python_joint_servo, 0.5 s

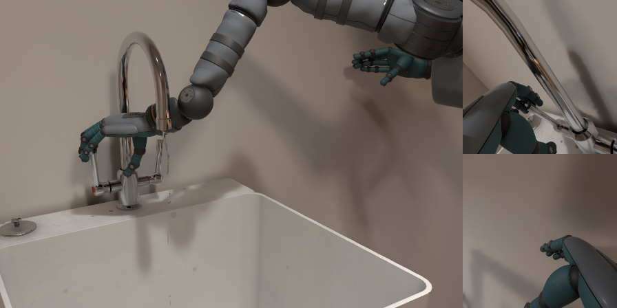R joints -4 44 -14 140 40 -24 63, 385 -33 1111, 24 92 -31, 90 -9 42, 96, tips 15 -12 123, 21 106 124, 4 106 125, -13 107 122, -28 104 102. L joints 117 40 137 85 156 43 43, 402 643 972, 36 26 -89, -57 -70 -43, 65, tips 14 -8 124, 21 -86 126, 4 -90 126, -12 -87 122, -28 -88 110. Torso joints 787. Camera -514 936 1255, 82 -51 -28, -53 -85 0
right.servo_j([-0.075, 0.759, -0.244, 2.448, 0.706, -0.413, 1.094])
right.gripper.move(0.096)
right.move_thumb(0.015, -0.012, 0.123)
right.move_index(0.021, 0.106, 0.124)
right.move_middle(0.004, 0.106, 0.125)
right.move_ring(-0.013, 0.107, 0.122)
right.move_little(-0.028, 0.104, 0.102)
left.servo_j([2.039, 0.701, 2.400, 1.486, 2.721, 0.752, 0.745])
left.gripper.move(0.065)
left.move_thumb(0.014, -0.008, 0.124)
left.move_index(0.021, -0.086, 0.126)
left.move_middle(0.004, -0.090, 0.126)
left.move_ring(-0.012, -0.087, 0.122)
left.move_little(-0.028, -0.088, 0.110)
torso.move(0.787)

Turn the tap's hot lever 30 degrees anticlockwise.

right.servo_j([-0.081, 0.765, -0.240, 2.447, 0.709, -0.404, 1.093])
left.servo_j([2.050, 0.633, 2.345, 1.550, 2.747, 0.679, 0.816])
left.gripper.move(0.050)
left.move_thumb(0.015, -0.008, 0.124)
left.move_middle(0.004, -0.078, 0.124)
